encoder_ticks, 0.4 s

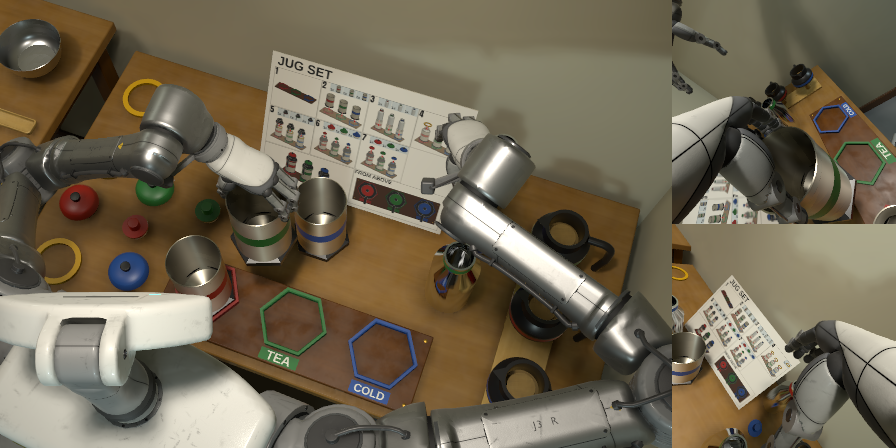R joints 77 77 -73 131 67 -56 51, 592 -200 438, -1 0 -100, 87 49 0, 104, tips 8 -16 130, 25 118 132, 7 119 132, -11 119 128. L joints 37 42 -31 142 73 -87 3, 448 84 353, 1 0 -100, -17 99 0, 95, tips 9 5 134, 26 -105 136, 6 -108 135, -12 -105 132. Torso joints 857. Base. Camera -18 -285 1528, 38 18 -91, 42 -91 0
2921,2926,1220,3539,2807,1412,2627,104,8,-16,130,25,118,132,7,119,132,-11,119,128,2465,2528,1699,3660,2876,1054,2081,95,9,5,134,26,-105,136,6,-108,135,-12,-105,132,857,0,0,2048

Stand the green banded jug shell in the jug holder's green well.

2921,2927,1220,3539,2808,1413,2627,103,8,-16,129,25,118,132,7,118,133,-11,119,129,2404,2462,1549,3637,2784,1102,1944,80,10,-50,131,23,-72,135,7,-88,135,-10,-97,133,857,0,0,2048
